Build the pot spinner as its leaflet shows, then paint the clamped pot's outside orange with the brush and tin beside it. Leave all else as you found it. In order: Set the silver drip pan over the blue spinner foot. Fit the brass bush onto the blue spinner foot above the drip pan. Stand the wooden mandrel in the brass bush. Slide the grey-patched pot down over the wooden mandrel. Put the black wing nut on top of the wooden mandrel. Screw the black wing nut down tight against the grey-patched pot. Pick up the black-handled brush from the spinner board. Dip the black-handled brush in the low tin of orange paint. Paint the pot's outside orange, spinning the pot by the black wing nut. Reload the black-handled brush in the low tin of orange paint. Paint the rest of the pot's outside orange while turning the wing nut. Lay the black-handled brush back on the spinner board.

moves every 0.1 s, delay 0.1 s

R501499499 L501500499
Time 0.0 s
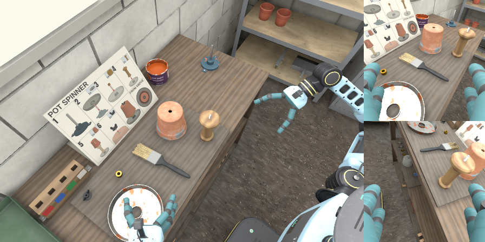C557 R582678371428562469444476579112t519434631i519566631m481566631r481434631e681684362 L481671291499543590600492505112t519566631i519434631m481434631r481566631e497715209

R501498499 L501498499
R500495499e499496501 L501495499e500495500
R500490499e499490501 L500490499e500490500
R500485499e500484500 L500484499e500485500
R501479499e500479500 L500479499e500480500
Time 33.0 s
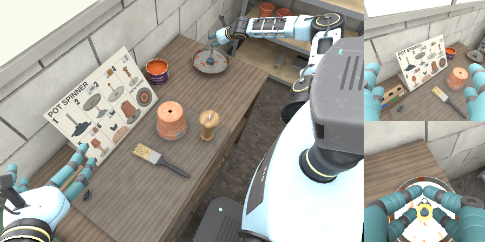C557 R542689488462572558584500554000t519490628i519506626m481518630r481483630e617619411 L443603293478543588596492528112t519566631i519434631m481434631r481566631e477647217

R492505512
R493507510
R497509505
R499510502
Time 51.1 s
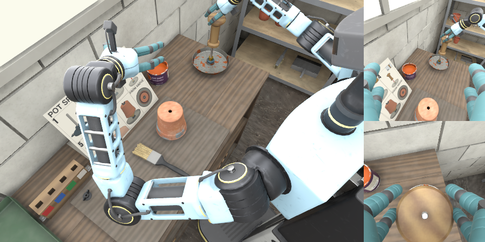C557 R538659493459581541571500571056t519464631i519535631m481546631r481455631e619634422 L473603371519543588598491483112t519566631i519434631m481434631r481566631e471647287

R501511500
R501513499
R501521498
R501530498
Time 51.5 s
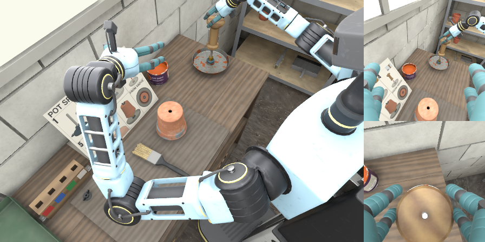C557 R538663493459581541571500570056t519464631i519535631m481546631r481455631e618636422 L473603371519543588598491483112t519566631i519434631m481434631r481566631e471647287

R501537498
R501538499
R502532499
R502524498
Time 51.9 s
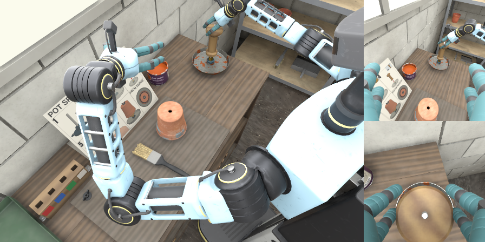C557 R537675493459581541571500570056t519464631i519535631m481546631r481455631e618640421 L473603371519543588598491483112t519566631i519434631m481434631r481566631e471647287

R502513498
hold
hold
hold
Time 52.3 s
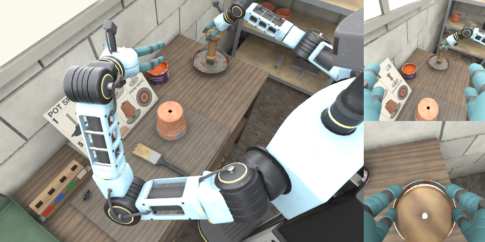C557 R538680493459581542571500570056t519464631i519535631m481546631r481455631e618643420 L473603371519543588598491483112t519566631i519434631m481434631r481566631e471647287

hold
R501499499t500491500i500510500m500458492r500542492
R501498499t500479500i500521500m500468499r500531499
Rt500480500i500521500m500471501r500528501
Rm500474502r500526502
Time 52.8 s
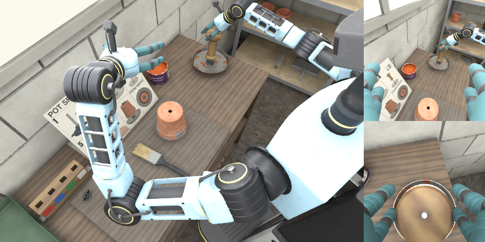C557 R538680493459581542571500570083t519449632i519548632m481545632r481454632e618643420 L473603371519543588598491483112t519566631i519434631m481434631r481566631e471647287

Rm500476501r500525501
Rm500479501r500522501
Rm500481501r500520501
Rm500483501r500518500
R501496499t500492500i500508500m500494504r500507504
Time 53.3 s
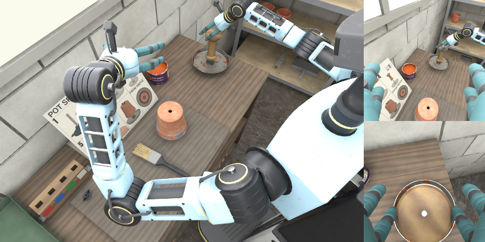C557 R538679493459581542571500570100t519442631i519558631m481546634r481454635e618643420 L473603371519543588598491483112t519566631i519434631m481434631r481566631e471647287

R503486497m500498503r500503503
R505475495m500502502r500499502
R506466492m500505500r500496500e509488505
R504467484500498500500m500512497r500489498
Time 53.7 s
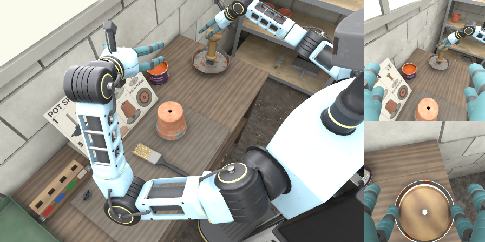C557 R538675492459581542571500570112t519434631i519566631m481548637r481453637e619642420 L473603371519543588598491483112t519566631i519434631m481434631r481566631e471647288

R498475474500495500500m500516495r500484495
R489487461500492501500m500514495r500485495
R480497450500488501500r500490496
R475505442500486501500
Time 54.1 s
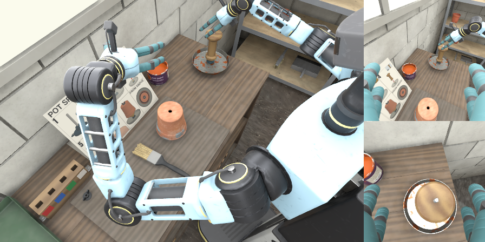C557 R537667483456581540567500574112t519434631i519566631m481563633r481437633e623640421 L473603371519543588598491483112t519566631i519434631m481434631r481566631e471647287

R473509438500485501500m500502499
R473512436499485501500
R473513435499485502500e499513495
R473513435499485502500e496512495
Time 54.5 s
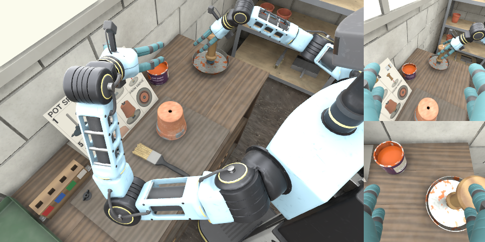C557 R528670464450580533554500584112t519434631i519566631m481566631r481434631e625645420 L473603371519543588598491483112t519566631i519434631m481434631r481566631e471647287

R473513436500484502500e493511495
R473513436500484501500
R473514436500484501500
R473513437500485501500
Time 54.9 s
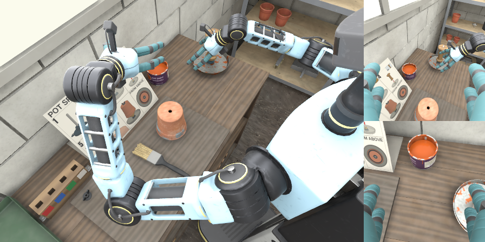C557 R519674443444579524539500592112t519434631i519566631m481566631r481434631e624649418 L473603371519543588598491483112t519566631i519434631m481434631r481566631e471647287

R473513437499485502500
R473513437500485502500
R473513437500485502500e478510490
R473513437500485502500e476508490
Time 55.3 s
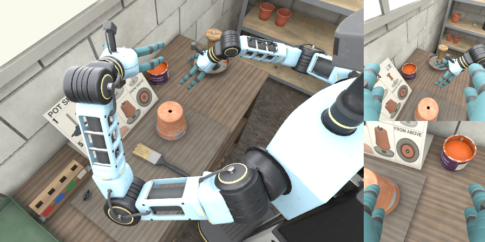C557 R509679422439578514523500597112t519434631i519566631m481566631r481434631e618653415 L473603371519543588598491483112t519566631i519434631m481434631r481566631e471647287

R474513438500485501500
R474513438500485501500
R474512439500485502500
R478513447500487502500
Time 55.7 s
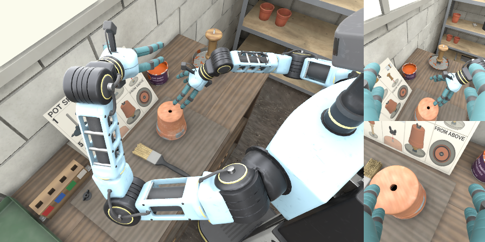C557 R500683401437578504506500600112t519434631i519566631m481566631r481434631e610656411 L473603371519543588598491483112t519566631i519434631m481434631r481566631e471647287

R485513461500491501500
R492512478500495501500
R498507490
hold
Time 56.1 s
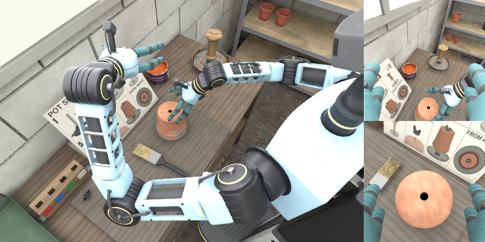C557 R494687388436577498496500600112t519434631i519566631m481566631r481434631e604659407 L473603370519543588598491483112t519566631i519434631m481434631r481566631e471647288

hold
hold
hold
R500506501
R499513503
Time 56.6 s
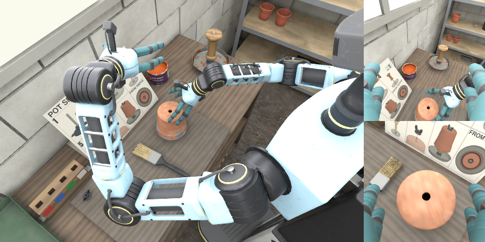C557 R494688388436577497496500600112t519434631i519566631m481566631r481434631e604660406 L473603371519543588598491483112t519566631i519434631m481434631r481566631e471647288

R497519503
R497520502
R496520500
R497519499e497503496
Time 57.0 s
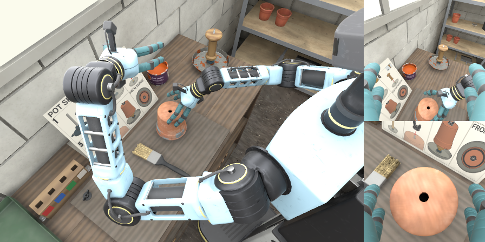C557 R493694389436577497496500600112t519434631i519566631m481566631r481434631e603661405 L473603371519543588598491483112t519566631i519434631m481434631r481566631e471647288

R497518499
R497516500
hold
R500505500
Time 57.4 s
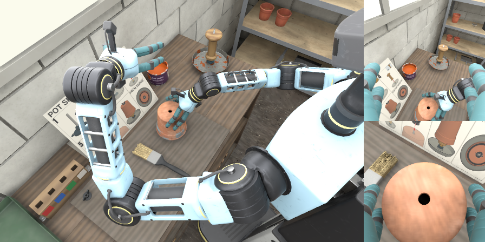C557 R491700389436577497496500600112t519434631i519566631m481566631r481434631e603662403 L473603371519543588598491483112t519566631i519434631m481434631r481566631e471647288

hold
hold
hold
Rt500506500i500494500m500494500r500506500
R501500500t500512500i500488500m500488500r500512500
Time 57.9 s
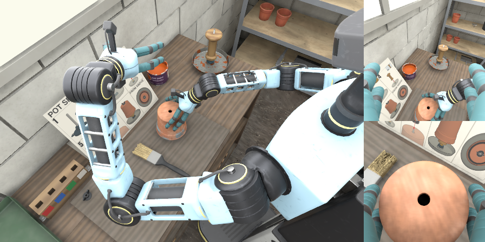C557 R491701389436577497496500600112t519434631i519566631m481566631r481434631e602663403 L473603371519543588598491483112t519566631i519434631m481434631r481566631e471647288

Rt500511500i500488500
Rt500499500i500498500m500495500r500501500
Rt500508503i500486504m500485504r500515504
Rt500520504i500469504m500468504r500532504
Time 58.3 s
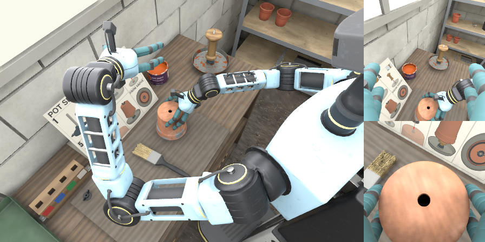C557 R491701389436577497496500600104t519439631i519559631m481560631r481439631e602663403 L473603370519543588598491483112t519566631i519434631m481434631r481566631e471647288

Rt500530502i500457500m500456501r500545500
Ri500458500
R501495500r500544500
R501485500m500456500
